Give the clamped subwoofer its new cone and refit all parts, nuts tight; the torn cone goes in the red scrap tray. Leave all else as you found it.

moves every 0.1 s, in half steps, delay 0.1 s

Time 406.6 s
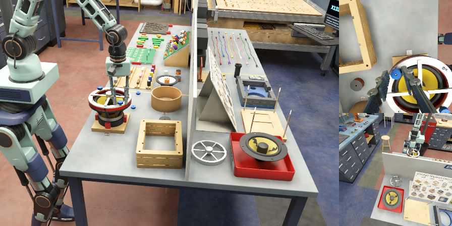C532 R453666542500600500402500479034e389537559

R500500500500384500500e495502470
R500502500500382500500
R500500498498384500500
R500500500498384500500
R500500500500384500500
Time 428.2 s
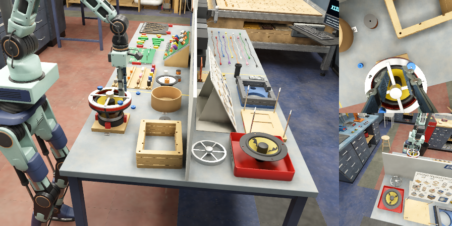C532 R455659556500600500488500401036e384535557

R520500629502536500500
R520500619502534500500
R515502601502530501500
R511520576502526501500
R509546553502524500500
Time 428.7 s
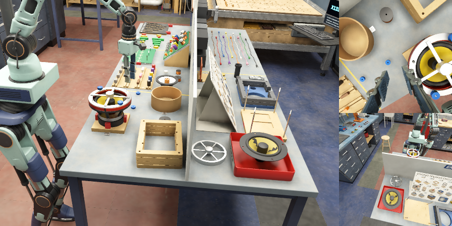C532 R460660587500600500459499409036e390538569

R507580535502528500500
R506610523502534500500
R503618514501534498500
R501612506500532498500
R500588502500526498500
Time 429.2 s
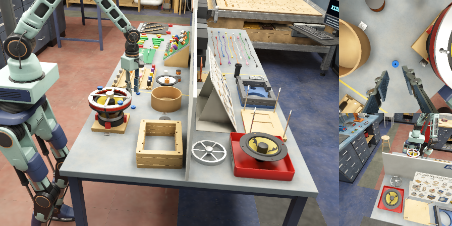C532 R461685595500600500434500425036e404547576

R502560501501518498500
R502532500502510500500
R500512498
hold
hold
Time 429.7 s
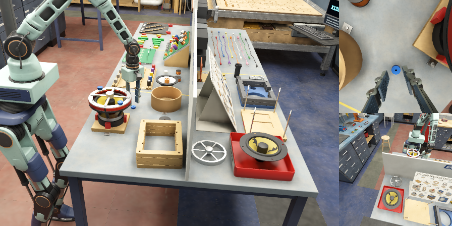C532 R462697595500600500426500433036e412555580

R500500500
R501512498
R501526496
R501532496500502500500
R502530500
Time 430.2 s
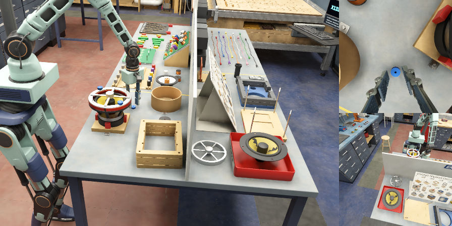C532 R462701594500600500426500433036e413557580

R500518500
hold
hold
R500500500500500500484
hold
hold
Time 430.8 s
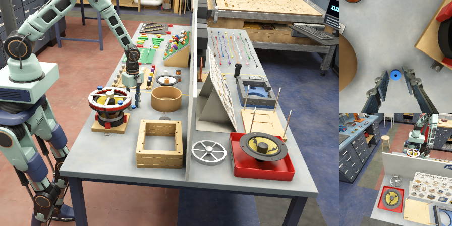C532 R462704594500600500425500434036e415559581

hold
hold
hold
R500492500500500500495
R500476500
R500454500500484500500
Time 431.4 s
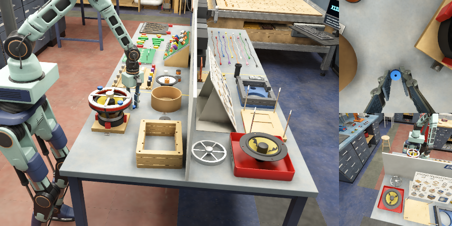C532 R462703594500600500425500434023e415559581

R498436500500458500500
R498418499500432500500
R497404495500412500500
R494394493498402500500
R489392490498398500500
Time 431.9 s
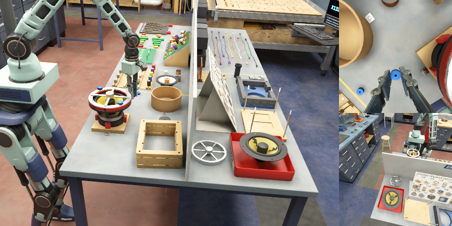C532 R461684594500600501464501407023e405548573

R484402485498402500500
R478416477499410502500e446468458
R468438465499416502500
R459470451500422502500
R446494439500420502500
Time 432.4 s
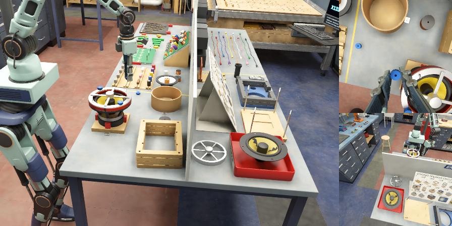C532 R457661590501600500543499410023e389537562

R436502425498408500500
R431502421498402500500
R431502421499400502500
R433502424499404502500
R436502425499406502500
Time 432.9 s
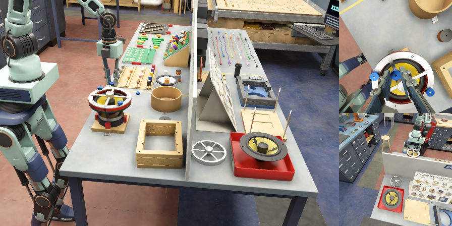C532 R439659569501600500598499480023e372531557

R437502429499410502500
R442504434498416500500
R450508440498424500500
R463512458498442500500
R480514476498462500500
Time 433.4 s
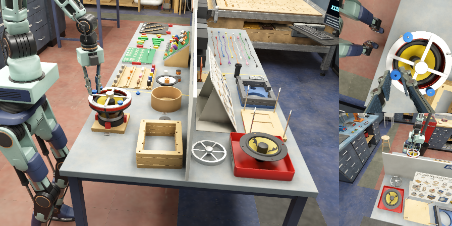C532 R423660550500600501582499558023e360528561

R491510490499480502500
hold
hold
hold
hold
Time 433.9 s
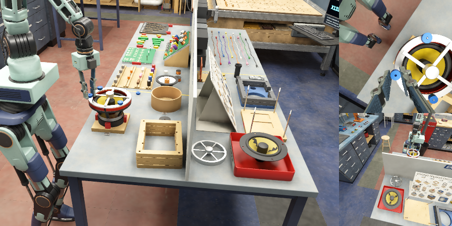C532 R420662547500600500570500571023e360528560

R504498499
R505496497
R507498494
R509500494
R509500494
R509500496
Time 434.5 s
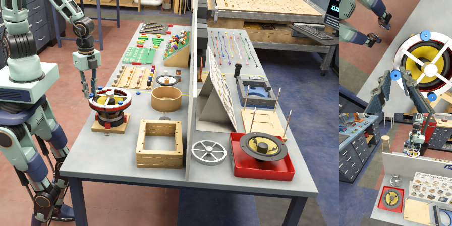C532 R422661546500600500570500571023e361529559

R507500496
R505500497
R503502497
hold
R500506500
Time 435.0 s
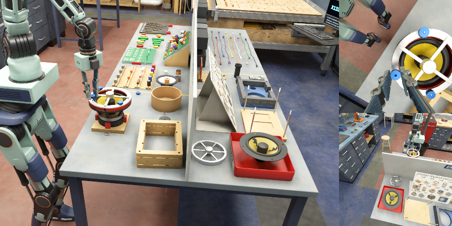C532 R423661545500600500570500571023e362529557

R500508500
R500510500
R500510500
R500508500
R500512500
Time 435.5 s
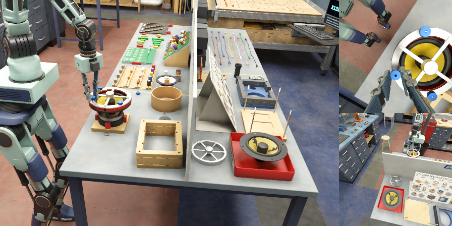C532 R423663545500600500570500571023e363529556

R502514500
R502508500
hold
hold
hold
R502502500
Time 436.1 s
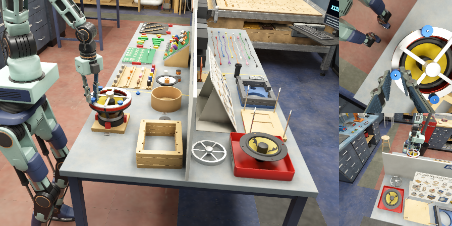C532 R423666545499600500570500571023e365530554

R502504500
R500500500
R502500500
hold
hold
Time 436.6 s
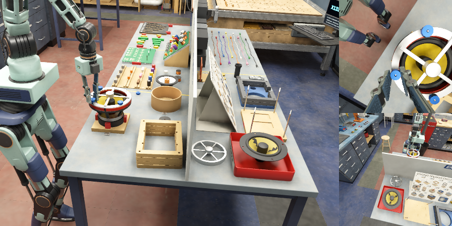C532 R423666545499600500570500571023e365530554

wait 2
R502500500500548498500
R502500500500598498500
R502500500500616498500
R502500500500616498500
R502500500500616498500
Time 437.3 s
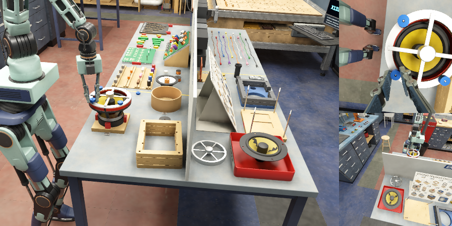C532 R423666545500600500598500521023e365530555

R502500500501614498500
R502500500501616498500
R500500500502616500500
R500500500500616500500
R500500502500614500500
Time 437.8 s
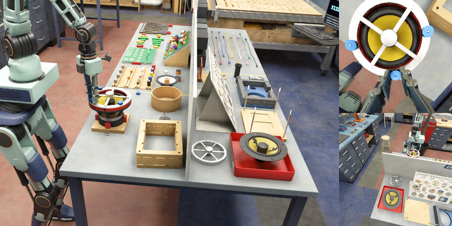C532 R424666545500600500564500423023e366530557

R500498502502614500500
R500498502502616500500
R500498502502614500500
R501498504502616500500
R501498504502618500500
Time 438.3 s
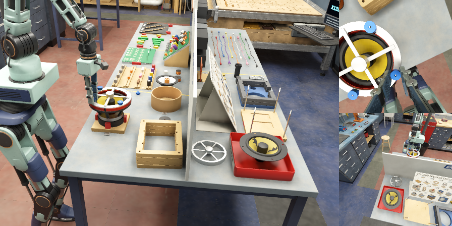C532 R424666544500600500462500407023e366530559

R501498504502616500500
R501498504501614498500
R501498506501616498500
R503498505502616500500
R503498505504616499500
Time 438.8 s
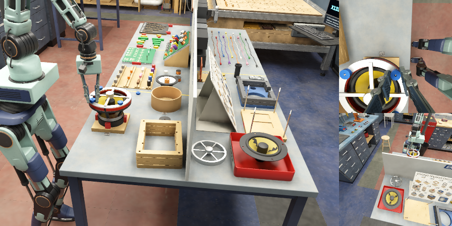C532 R423666544500600499400500492023e367530560

R503498505501616498500
R503498505501614498500
R503498505501616498500
R505498505501614498500
R505498505502616500500
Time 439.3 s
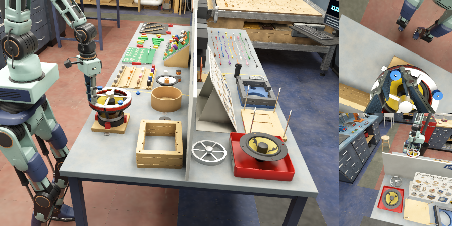C532 R423666544500600500446500584023e367530562

R505498505502608500500
R505498505501568498500
R505498503501524498500
hold
hold
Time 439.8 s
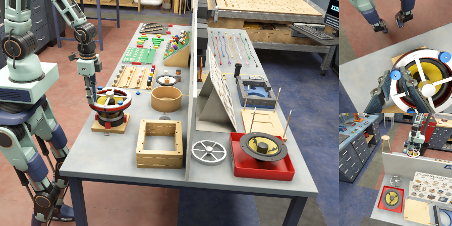C532 R423666544500600500517500598023e367530563

R500500500500500500500
hold
hold
R500500502500498500500
R500500502500498500510
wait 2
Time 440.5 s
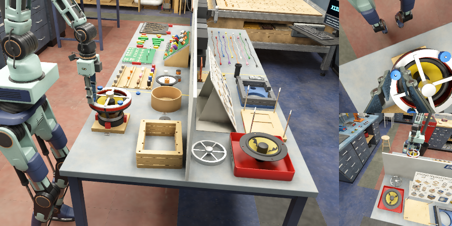C532 R423666544500600500518500598023e367530563

R500500500
R500500500500482500500
R502500501500440500500
R504498501500402500500
R502498500500386500500
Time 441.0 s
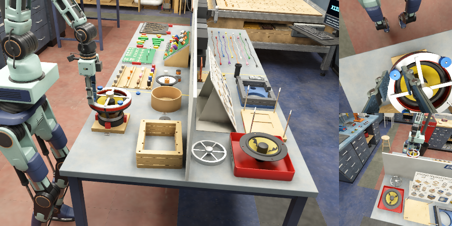C532 R423666545500600500497500600033e367530562

R500500500500384498500
R500500500500382498500
R500498500500384500500
R500500498498382500500
R500500500498382500500
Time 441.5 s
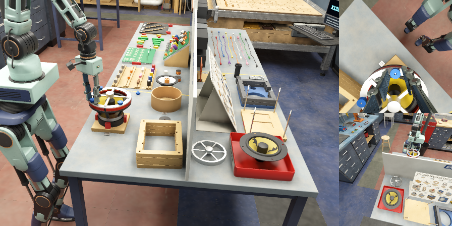C532 R423666545500600500410500544033e367530561

R500500500500382500500
R500500498500384500500
R500500500500382500500
R500500500498384500500
R500500498498384500500
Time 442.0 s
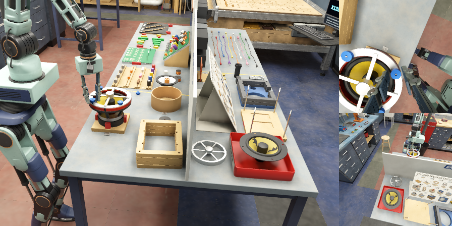C532 R423666545500600500421500439033e367530560

R498500500500384500500
R500498500500384500500
R500498500500384500500
R500500500498382500500e495500489
R500500498498382500500
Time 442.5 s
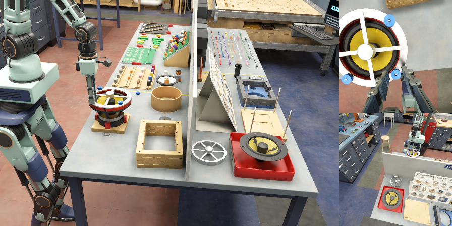C532 R423666545500600500519500402033e366530559

R500500498500382500500
R500500500500382500500
R500500500500382500500
R500500500500384500500
R500500500498384500500
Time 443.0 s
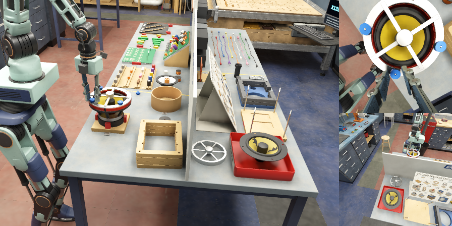C532 R423666545500600500597500474033e365530557

R500500500498384500500
R498500500500382500500
R500500498500398500500
R500500498500442500500
hold
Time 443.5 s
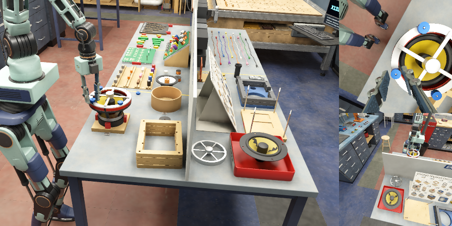C532 R423666544500600500570500571033e365530556

R500500502500498500500
hold
R500500500
R500500500500500500487
hold
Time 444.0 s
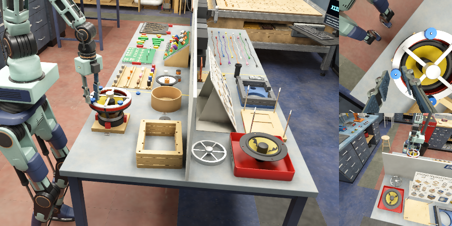C532 R423666545500600500564500577033e365530555

R500500500
hold
R500500498500502500500
R500500498500534500495
R498500500500580500500
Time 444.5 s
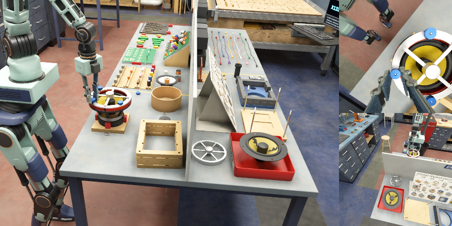C532 R423666545500600500564500577024e365530555

R498500500500608500500
R498500500500614500500
R499500502502612500500
R499500502502614500500
R499500502500616500500
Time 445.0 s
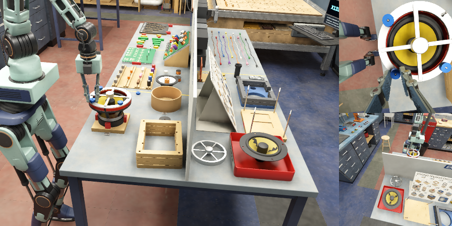C532 R423666545500600500600500495023e365530557

R499500504500614500500
R499500504502614500500
R501500504502614500500
R501500506502614500500
R501498506502614500500
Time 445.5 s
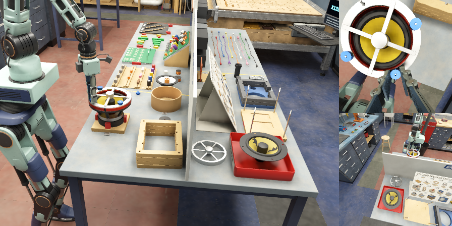C532 R423666545500600500552500415023e366530559

R503498505502614500500
R503498505502614500500
R503498505501614498500
R505498505501614498500
R505498505502614500500
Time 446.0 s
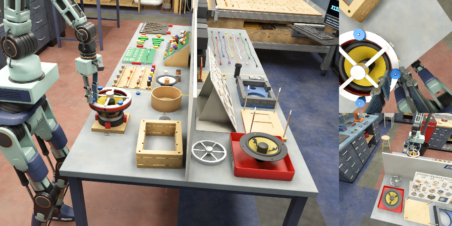C532 R423666545500600499441499420023e366530560

R505498503502614500500
R505498503501614498500
R505498503501614498500
R505498503501614498500
R505498503501614498500
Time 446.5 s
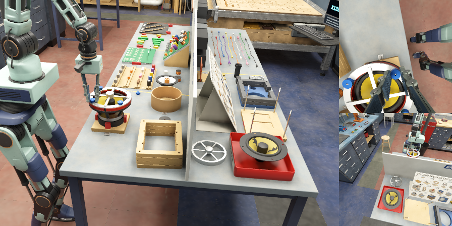C532 R423666544499600500401499514023e367530561

R504498501501616498500
R504498501501612498500
R504498501500612498500
R502498501500612500500
R502498501502578500500
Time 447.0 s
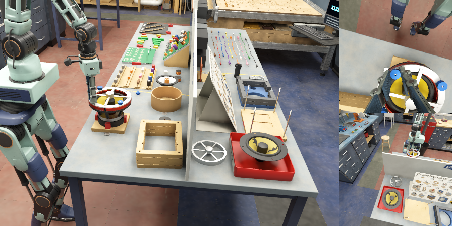C532 R423666544500600500465500594023e367530562

R502498501501532498500
R502498501500508498500
hold
hold
R502498501500498500510
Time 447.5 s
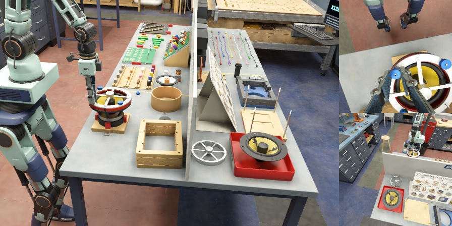C532 R423666544500600500501500600023e367530563

hold
hold
hold
hold
R500500500500466500500
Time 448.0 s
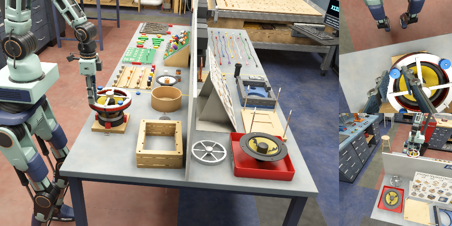C532 R423666544500600500500500600034e367530563

R500500500500418500500
R500500500500390500500
R500500498500382500500
R500500498498382499500
R500500500498384499500
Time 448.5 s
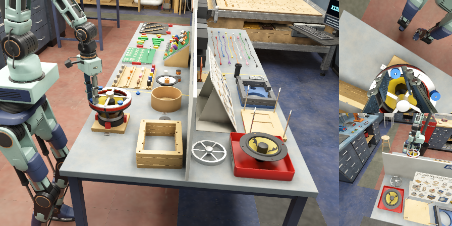C532 R423666544500600500425500566034e367530562

R500500500500382500500
R500500500500384500500
R500500500500384500500
R500500500498384500500e499500488
R500502500498382500500
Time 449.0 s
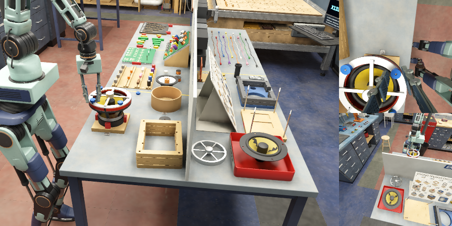C532 R423666545500600500407500463034e366530561

R500500498500384500500
R498500500500382500500
R500500500498382500500
R500500500498384500500
R500500500500382500500
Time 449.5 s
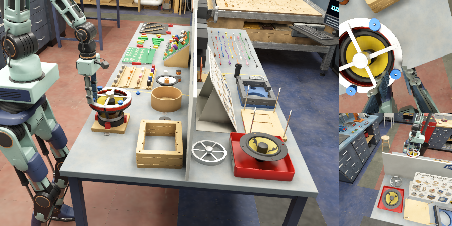C532 R423666545500600500492500400034e366529559

R500500500500384500500
R500500498500382500500
R500500500498382500500
R498500500498382500500
R498500500500384500500
